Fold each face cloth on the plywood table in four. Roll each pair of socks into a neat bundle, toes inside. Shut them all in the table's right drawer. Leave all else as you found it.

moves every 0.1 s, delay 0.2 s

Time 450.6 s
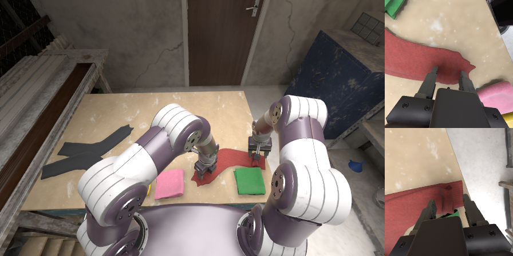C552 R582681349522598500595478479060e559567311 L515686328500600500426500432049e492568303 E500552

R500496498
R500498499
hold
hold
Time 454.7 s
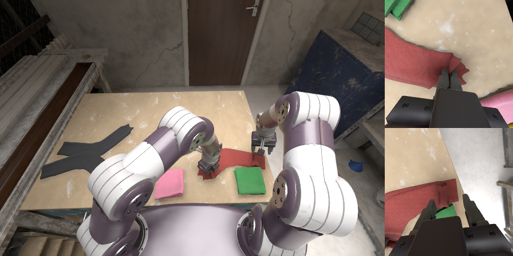C552 R583671349522597500595478479060e558561306 L519690331500600500427500432007e494572305 E500552

L506487503
L507483505
L506481506
L504482507
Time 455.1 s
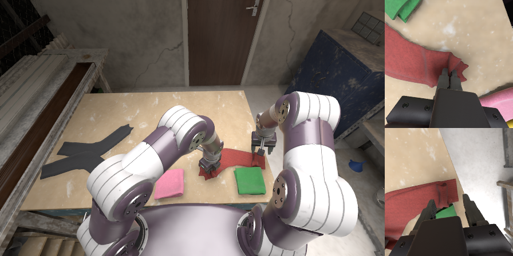C552 R583671349522597500595478479060e558561306 L520687332500600500427500432007e494571304 E500552

L502483509501501499500
L500483511502502498500
L499484512502503497500
L499484513501503497500
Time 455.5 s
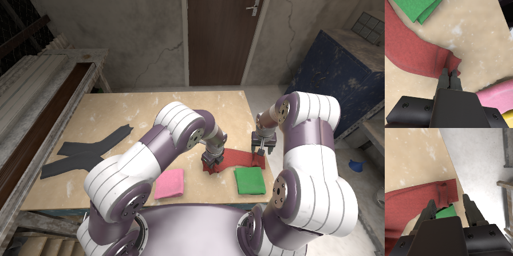C552 R583671349522597500595478479060e558561306 L523679336500600501426501433007e493567304 E500552

L499484514501503497500
L500486515502503498500
L499486516502503498500
L499487517502503498500
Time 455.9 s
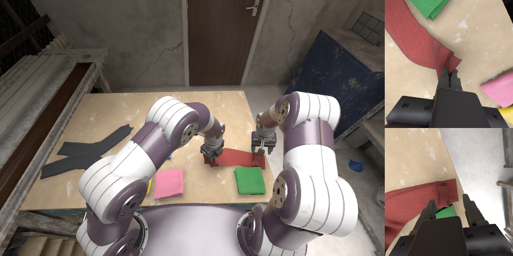C552 R583671349522597500595478479060e558561306 L523672342505600502423505436007e489564304 E500552

L498489514502503498500
L498492510501502498500
L499496505501501499500
hold
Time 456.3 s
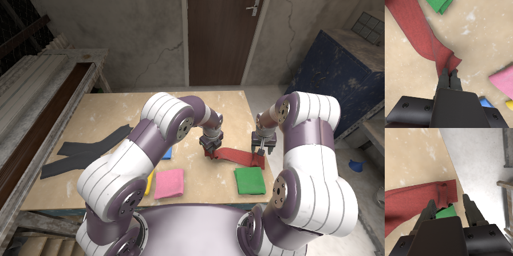C552 R583671349522597500595478479060e558561306 L523667349508600505421509440007e487562306 E500552

hold
L499499499
hold
L498499500
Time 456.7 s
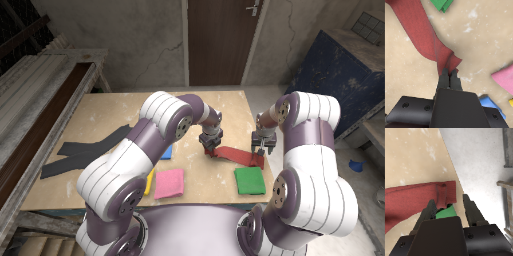C552 R583671349522597500595478479060e558561306 L523666350509599505420510441007e486562306 E500552

L497497503
L495495507501501499500
L492493512501502498500
L490491516501503498500
L490491518502503498500
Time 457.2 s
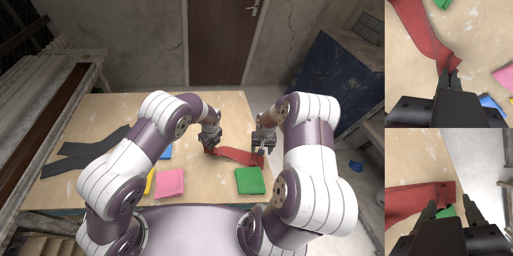C552 R583671349522597500595478479060e558561306 L522665352509599506420511441007e485562307 E500552

L490491518502503498500
L489490517502503498500
L489489518502503498500
L489490517502503498500
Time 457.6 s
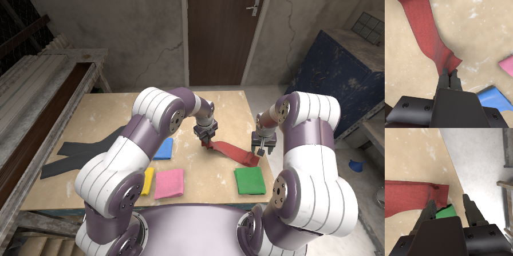C552 R583671349522597500595478479060e558561306 L518662360513599507418514445007e482562309 E500552

L490491517502503498500
L490491518501503498500
L489490518501503499500
L489490518502503499500
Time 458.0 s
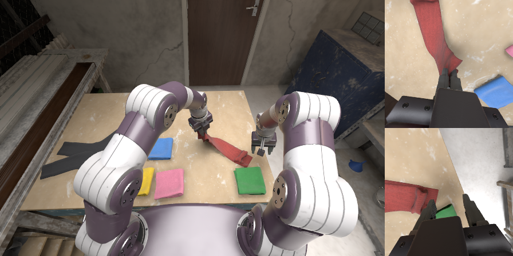C552 R583671349522597500595478479060e558561306 L513658368516598509416518449007e478562312 E500552

L490490518502503498500
L490491517502503498500
L489490517502503498500
L489490518502503498500
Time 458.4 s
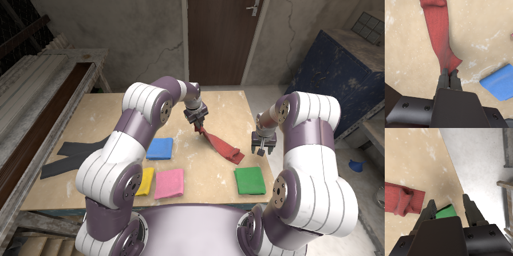C552 R583671349522597500595478479060e558561306 L509654376519598509414521453007e475563315 E500552

L490491517502503498500
L492492513
L494494510501502499500
L496497505501501499500
